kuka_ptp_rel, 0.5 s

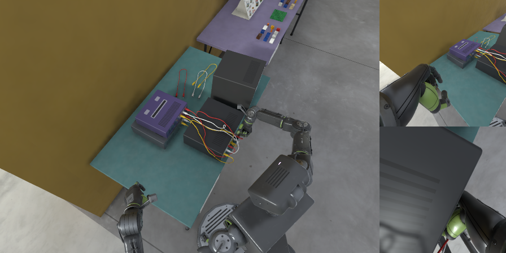R joints 50 59 -70 72 95 -72 92, 449 -346 39, -10 81 -57, 0 -58 -82, 11, tips 16 28 106, 17 66 108, 6 43 71, -10 41 61, -21 40 55. L joints 87 95 -59 120 106 -71 36, 377 335 419, 0 -42 -91, -100 0 0, 11, tips 18 -28 106, 18 -65 107, 6 -44 74, -10 -40 66, -21 -39 59. Torso joints 455. Base. Camera 69 343 1391, 40 -31 -86, -61 -79 0

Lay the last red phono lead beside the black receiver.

R: PTP_REL {A1 3.82, A2 5.50, A3 1.20, A4 4.28, A5 -2.75, A6 -5.70, A7 -4.12}
R: GRIP(10.9)
R: SET_index({index_x -0.3, index_y -1.3, index_z 0.2})
R: SET_middle({middle_x 0.0, middle_y -0.4, middle_z 1.0})
R: SET_ring({ring_x 0.1, ring_y 0.3, ring_z 2.1})
R: SET_little({little_x 0.6, little_y -0.9, little_z 2.8})
L: GRIP(11.8)
SET_base({forward -0.1, left 0.0, turn_left -0.04})
